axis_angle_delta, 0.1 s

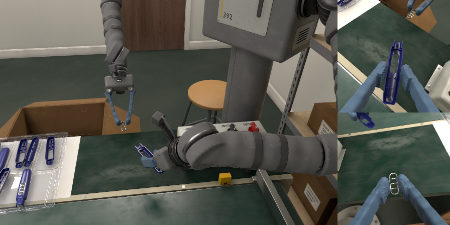R 438 -192 57, 44 67 -60, 84 -55 1, 16. L 503 40 90, -6 -72 -70, -100 8 0, 24. Camera 866 485 657, -56 -59 -58, -73 69 1

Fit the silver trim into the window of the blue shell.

right position: 0.9 1.2 3.8; rotation: -0.66 0.36 0.66 6.5; gripper: 1.2
left position: 0.6 -3.1 -0.1; rotation: -0.01 0.00 -1.00 2.0; gripper: 2.2
